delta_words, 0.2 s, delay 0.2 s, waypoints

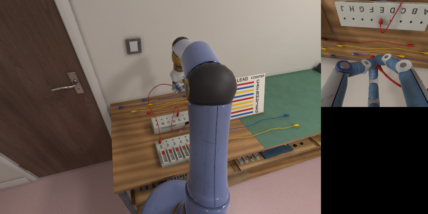R 96 460 614, 6 97 24, -97 1 22, 2, tips 0 -4 142, 10 2 145, -12 5 145. Base. Head -15 44. Camera 1509, 0 69 72, 100 0 0

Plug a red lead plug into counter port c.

R left 50 down 80 near 40 tipaway 1 cw 11 tipleft 34 open 14t500508495i467489474m532490477 B500500500
